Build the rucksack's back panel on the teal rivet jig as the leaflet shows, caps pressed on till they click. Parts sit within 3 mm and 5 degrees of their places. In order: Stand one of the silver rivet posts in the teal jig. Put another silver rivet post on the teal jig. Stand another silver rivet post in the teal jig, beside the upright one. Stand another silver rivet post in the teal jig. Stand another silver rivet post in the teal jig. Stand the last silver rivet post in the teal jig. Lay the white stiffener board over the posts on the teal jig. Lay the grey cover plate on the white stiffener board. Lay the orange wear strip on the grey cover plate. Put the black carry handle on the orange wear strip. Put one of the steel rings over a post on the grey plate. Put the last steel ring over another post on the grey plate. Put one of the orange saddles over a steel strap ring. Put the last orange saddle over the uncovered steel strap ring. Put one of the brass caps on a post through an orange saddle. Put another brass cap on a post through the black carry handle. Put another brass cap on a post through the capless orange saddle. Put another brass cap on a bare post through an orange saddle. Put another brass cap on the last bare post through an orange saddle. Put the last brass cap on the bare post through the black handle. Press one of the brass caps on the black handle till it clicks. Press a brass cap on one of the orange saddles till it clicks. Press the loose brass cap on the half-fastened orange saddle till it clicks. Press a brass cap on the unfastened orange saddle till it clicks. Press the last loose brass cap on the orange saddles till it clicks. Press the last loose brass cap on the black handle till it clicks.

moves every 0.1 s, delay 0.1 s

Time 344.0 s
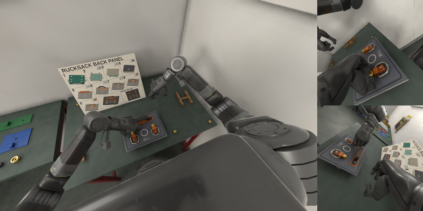C555 R499618347500600499404500473015t517526606i517568608m506543574r490540566l478539560e575598311 L463639299501600499408501461010t518472607i518437608m506456566r490458559l479459554e402613229 E477555

R505504549501508500500 L502483504498501499500m500500506
R504506544501508499500 L506477510496502497500r500501504l501502503
R503509533501506499500 L520478520491504496500m500500503l501501502
R502510519501503500500 L535486524488506497500r500500502
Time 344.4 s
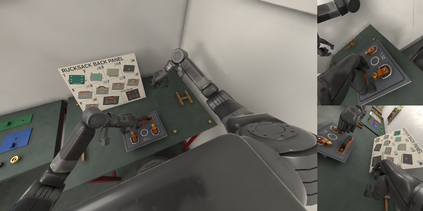C555 R502620369501600499401500485015t517526606i517568608m506543574r490540566l478539560e568592318 L465632302504600496407502463017t517475606i517431608m506456573r490460564l479461558e404611238 E477555

R502507507 L548492514491504502500l500500501e536498544
R501502501 L552496498499500508500r500500501
L552495481508498514500
L550493471516500517500
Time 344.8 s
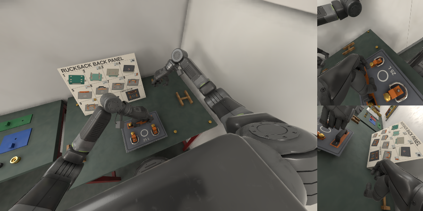C556 R502623372500600499401500486015t517526606i517568608m506543574r490540566l478539560e567592317 L481630305500599485406495467017t517475606i517431608m506456574r490459566l479461559e414610250 E477555

L547495470520505516500
R499499499 L548499476521512512500
L545505489517519505500
L541510502512525498500
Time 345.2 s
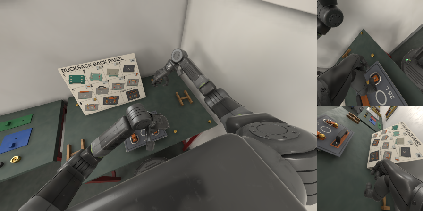C555 R502623372500600500401500486015t517526606i517568608m506543574r490540566l478539560e567592318 L503629296479597515405483473017t517475606i517431608m506456574r490460566l479461559e427611257 E477555

L534514511506527494500
L531517515503527491500
L527520517500526491500
L524521516498524491500e505486518
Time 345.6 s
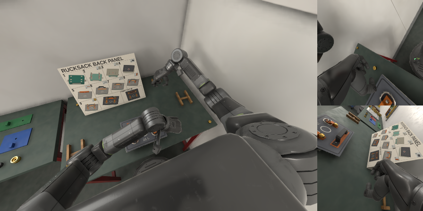C556 R502623372500600500401500486015t517526606i517568608m506543574r490540566l478539560e567592318 L517635301494596528401492507017t517475606i517431608m506456574r490460566l479461559e431609261 E477555

L517520512498518493500e501483519
L510517506498510495500e498487514
L503511501e498494506
L500504499499501498500
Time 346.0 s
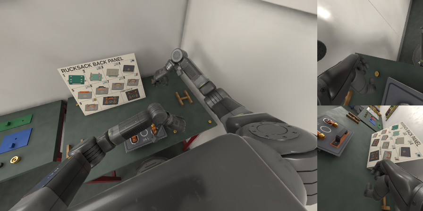C556 R502623372500600500401500486015t517526606i517568608m506543574r490540566l478539560e567592317 L524643305507597525404499529017t517475606i517431608m506456574r490460566l479461559e431604266 E477555

hold
hold
hold
hold
hold
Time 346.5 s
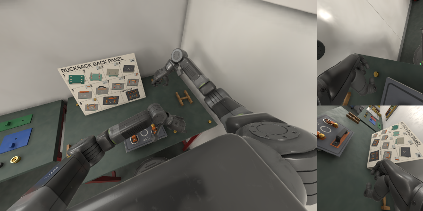C556 R502623372500600500401500486015t517526606i517568608m506543574r490540566l478539560e567592318 L524643305508597524404501529017t517475606i517431608m506456574r490460566l479461559e431604266 E477555

hold
hold
R499498498
R498498498
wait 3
L499505499501501501500e499495504
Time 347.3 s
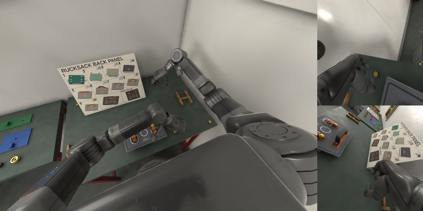C556 R502623372500600500401500486015t517526606i517568608m506543574r490540566l478539560e567592318 L524643305508597524404501529017t517475606i517431608m506456574r490460566l479461559e431604266 E477555

L499511499e497492507
L499515500e496493506
L499514499e498496504
L499509499e498496503
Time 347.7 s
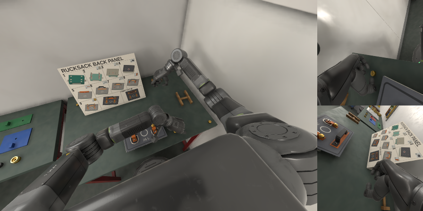C556 R502623372500600499401500486015t517526606i517568608m506543574r490540566l478539560e567592318 L524649305507597525405500530017t517475606i517431608m506456574r490460566l479461559e430601268 E477555

L499505499e499496503
L499502499e499497503
hold
hold
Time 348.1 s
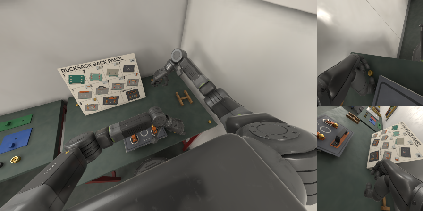C556 R502623372500600500401500486015t517526606i517568608m506543574r490540566l478539560e567592318 L524650305508596525405500530017t517475606i517431608m506456574r490460566l479461559e429600269 E477555

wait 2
Lt500497500i500503500
Lt501495500i501505500
hold
Li500505500
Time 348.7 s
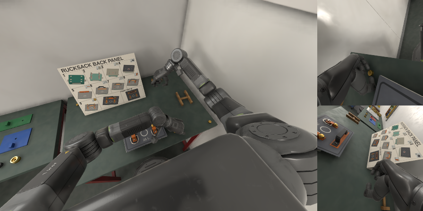C556 R502623372500600500401500486015t517526606i517568608m506543574r490540566l478539560e567592318 L524650305508597525405500530012t517472606i518434608m506456574r490460566l479461559e429600269 E477555

Li500505500
Lt500498500i501505500
Lt500497500i501505500
Lt499500500i500501500
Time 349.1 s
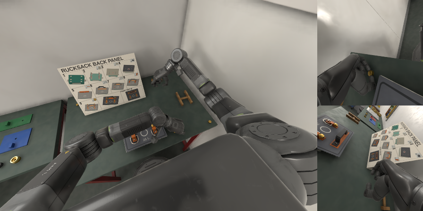C556 R502623372500600500401500486015t517526606i517568608m506543574r490540566l478539560e567592318 L524650305508597525405500530007t518470607i518440608m506456574r490460566l479461559e429600269 E477555

Lt500499499i500502499m500500499r500500499l500500499
Lt500498498i500502498m500500497r500500497l501500497
Lt501496498i501504498
Lm500500497r500500497l501500497
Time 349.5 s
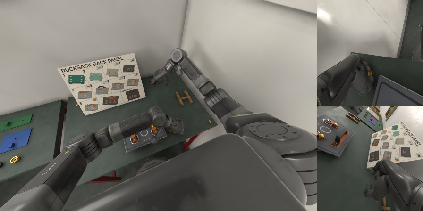C556 R502623372500600500401500486015t517526606i517568608m506543574r490540566l478539560e567592318 L524650305508597525405500530006t518469606i518440607m506456572r490460563l479461557e429600269 E477555

Lm500500497r500500497
Lm500500497l500499498
Lm500500497r500499498
hold
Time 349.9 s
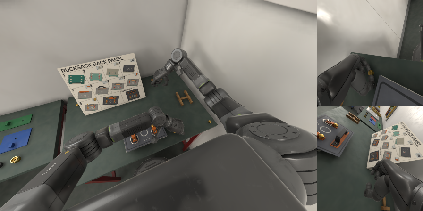C556 R502623372500600500401500486015t517526606i517568608m506543574r490540566l478539560e567592318 L524650305508597525405500530005t518468606i519440608m507456568r491459560l479460555e429600269 E477555

L500497499i500504499m500500498r499499498l500499499
L500494499
L499485498500499500500
L496473498500498500500
L488464498500492500500
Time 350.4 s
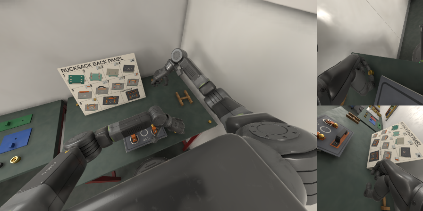C556 R502623372500600500401500486015t517526606i517568608m506543574r490540566l478539560e567592318 L524647305507597525404500529005t518468606i518439608m507456566r490459559l479459554e428598270 E477555

L475460496500483500500
L463466494500476500500
L457475493500472500500
L456486493500470500500t499499500
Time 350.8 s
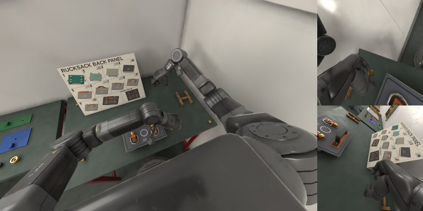C556 R502623372500600500401500486015t517526606i517568608m506543574r490540566l478539560e567592318 L513633304501596526400500505005t518468606i518439608m507456566r490459559l479459554e415597266 E477555

L457493494500470500500
L463500495500475500500
L474506496500482500500
L485507497500490500500
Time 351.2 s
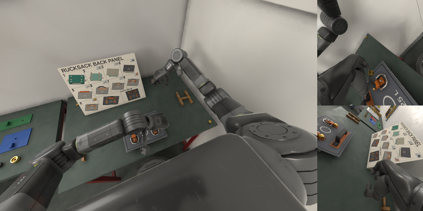C555 R502623372500600500401500486015t517526606i517568608m506543574r490540566l478539560e567592318 L497631302492597525405500468005t518468607i518440608m507456566r490459559l479459554e406601256 E477555

L494504498
L499501499500499501500
hold
hold
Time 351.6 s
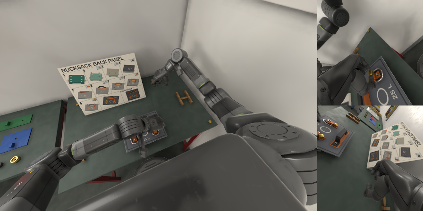C556 R502623372500600500401500486015t517526606i517568608m506543574r490540566l478539560e567592318 L494632302490596524407500462005t518468607i518440608m507456566r490459559l479459554e406602255 E477555

hold
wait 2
L499503499499500500500
L498507499498500500500
L498510499498500500500
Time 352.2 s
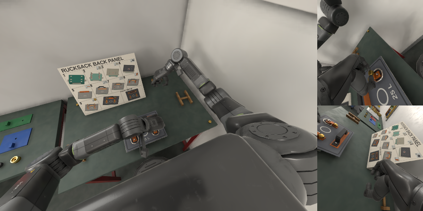C556 R502623372500600500401500486015t517526606i517568608m506543574r490540566l478539560e567592318 L494633302489597523407499462005t518468607i518440608m507456566r490459559l479459554e406602255 E477555

L499510499
L499509499
L499507499
L499505499
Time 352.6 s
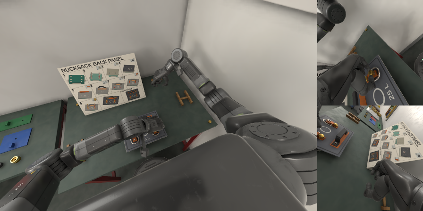C556 R502623372500600500401500486015t517526606i517568608m506543574r490540566l478539560e567592318 L494638302489597522407498462005t518468607i518440608m507456566r490459559l479459554e406603253 E477555

L500503499
hold
hold
hold
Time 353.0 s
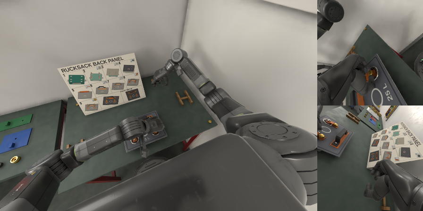C556 R502623372500600500401500486015t517526606i517568608m506543574r490540566l478539560e567592318 L494639302489597522407498462005t518468607i518440608m507456566r490459559l479459554e406604253 E477555

Lt500499499i500502499
Lt500499500i500501500
Lt500501500i500499500
Lt500502500i500498500
Lt500503500i500498499
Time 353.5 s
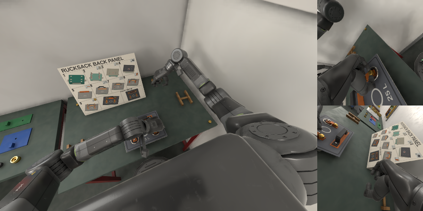C556 R502623372500600500401500486015t517526606i517568608m506543574r490540566l478539560e567592318 L494639302489597522407498462007t518469607i518439609m507456566r490459559l479459554e406604253 E477555

Lt500504500i500497499
Lt499506500i499493500m500500503r500500502l500500502
Lt499504500i499494500m500500505r500500503l500501504
Lm500500506r500500504
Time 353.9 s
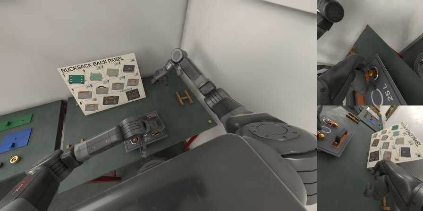C556 R502623372500600500401500486015t517526606i517568608m506543574r490540566l478539560e567592318 L494639302489597522407498462015t517475607i517433608m507456568r490459560l478459555e406604253 E477555

Lt500500499m500500505l501501503
L499497498r500500502l501501502
L499492498r500500502
L493488500500498498500l500500501
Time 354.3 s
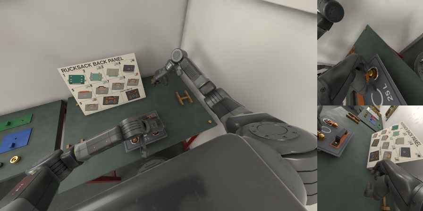C556 R502623372500600500401500486015t517526606i517568608m506543574r490540566l478539560e567592318 L494638302489597522407498462017t517476606i517431608m507456573r490459564l479461558e406603253 E477555

L482485502500493494500m500500501l500500501
L467485505500487489500r500501501
L455486507501482484500
L446489510502479482500
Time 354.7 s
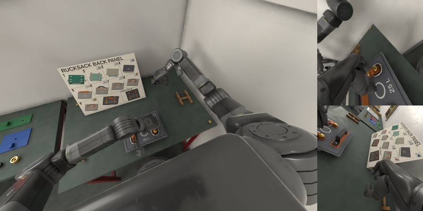C556 R502623372500600499401500486015t517526606i517568608m506543574r490540566l478539560e567592318 L485633303497598521413508451017t517475606i517431608m506456574r490459565l478461560e396602244 E477555

L443491511503478483500
L444491512504478484500
L444491512505478486500
L443492512505478487500
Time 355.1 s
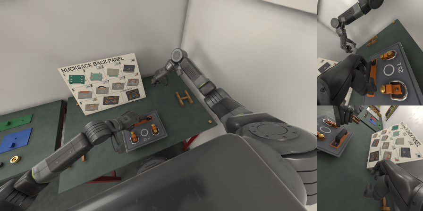C555 R502623372500600500401500486015t517526606i517568608m506543574r490540566l478539560e568592318 L467630308511596525433526431017t517475606i517431608m506456574r490460566l479461560e387600228 E477555

L443493511505477489500
L444493509504477491500
L444492509503476493500
L444492509501476495500
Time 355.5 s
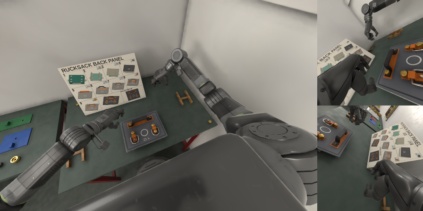C555 R502623372500600500401500486015t517526606i517568608m506543574r490540566l478539560e568592318 L441626314517591537466541415017t517475606i517431608m506456574r490460566l479461560e381597209 E477555

L445492508499476496500
L444492508497476497500
L445493509495476497500
L444494510493476498500
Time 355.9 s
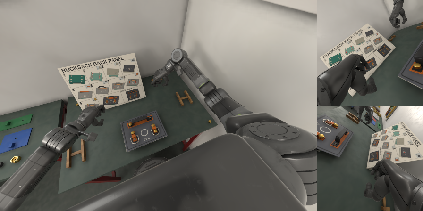C555 R502623372500600500401500486015t517526606i517568608m506543574r490540566l478539560e568592318 L418623318509591540498540408017t517475606i517431608m506456574r490460566l479461560e382597205 E477555

L445495511492477498500
L445497513491478497500
L446500515489480497500
L447502519489482497500
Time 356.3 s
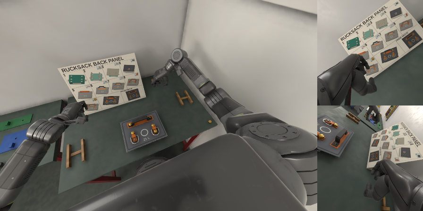C555 R502623372500600500401500486015t517526606i517568608m506543574r490540566l478539560e568592318 L398622322503595532526530408017t517475606i517431608m506456574r490460566l479461560e381597209 E477555

L448506523489484498500
L451510526489487498500
L454514529490490499500
L457517532491493500500
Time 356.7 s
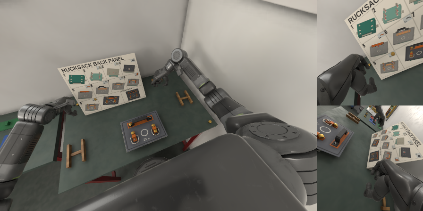C555 R502623372500600500401500486015t517526606i517568608m506543574r490540566l478539560e568592318 L375626331502599515549512413017t517475606i517431608m506456574r490460566l479461560e382595227 E477555

L461522535492496501500
L467524536493498501500
L473526535494499501500
L482525531496500502500
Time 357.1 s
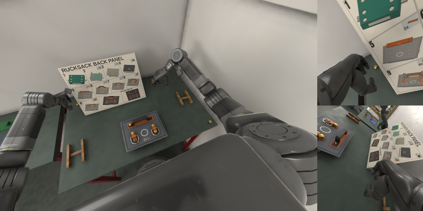C556 R502623372500600500401500486015t517526606i517568608m506543574r490540566l478539560e568592318 L359635345502600503553502415017t517475606i517431608m506456574r490460566l479461560e388590248 E477555

L491521524
L497515515499500502500
L500507507
hold
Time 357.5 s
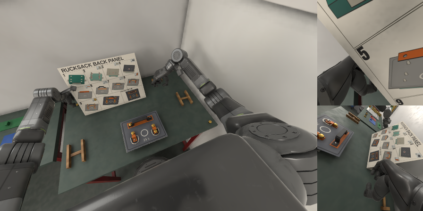C556 R502623372500600500401500486015t517526606i517568608m506543574r490540566l478539560e568592317 L355643353501600499554499416017t517475606i517431608m506456574r490460566l479461560e394585260 E477555

hold
hold
hold
hold
hold
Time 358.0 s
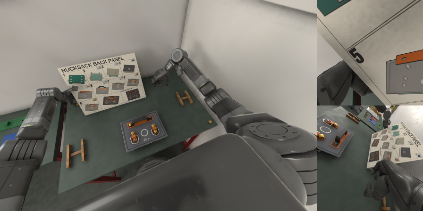C556 R502623372500600500401500486015t517526606i517568608m506543574r490540566l478539560e568592317 L356644354500600500554500416017t517475606i517431608m506456574r490460566l479461560e394586260 E477555

hold
hold
L501498498
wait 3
L500494499502500498500
L500489498504500494500
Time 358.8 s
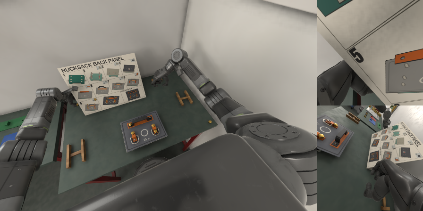C556 R502623372500600500401500486015t517526606i517568608m506543574r490540566l478539560e568592317 L356644354500600500554500416017t517475606i517431608m506456574r490460566l479461560e394586259 E477555

L500491498508500489500
L500497498510501485500
L500504498509501487500
L499507498506500491500
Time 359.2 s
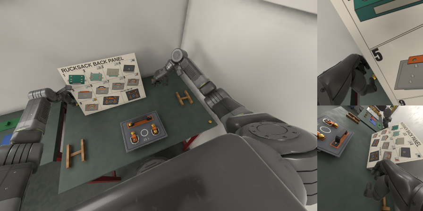C556 R502623372500600500401500486015t517526606i517568608m506543574r490540566l478539560e568592318 L356641354516598510553500415017t517475606i517431608m506456574r490460566l479461560e392587257 E477555

L501506499
L501502500501500498500
hold
L501498499
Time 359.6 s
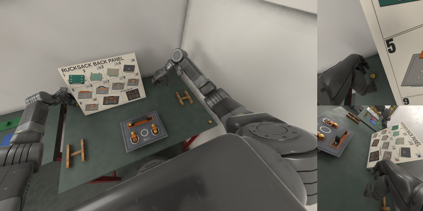C556 R502623372500600500401500486015t517526606i517568608m506543574r490540566l478539560e568592317 L356644354522597514553500415017t517475606i517431608m506456574r490460566l479461560e393587257 E477555

hold
hold
hold
L502505497
L503512496500499500500
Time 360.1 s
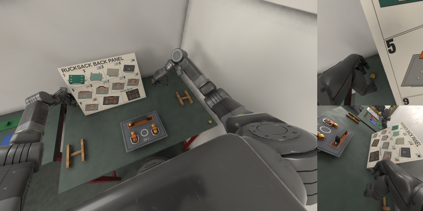C556 R502623372500600500401500486015t517526606i517568608m506543574r490540566l478539560e568592317 L356644354522597514553500415017t517475606i517431608m506456574r490460566l479461560e393587257 E477555

L503515496
L502512498
L501508499
L501505499
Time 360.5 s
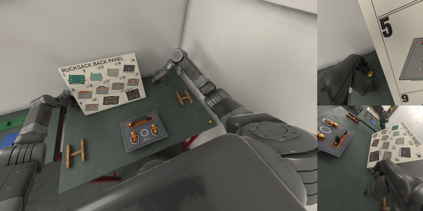C556 R502623372500600500401500486015t517526606i517568608m506543574r490540566l478539560e568592317 L357650353522597514554500416017t517475606i517431608m506456574r490460566l479461560e395588258 E477555

L500501499
hold
hold
L501499499
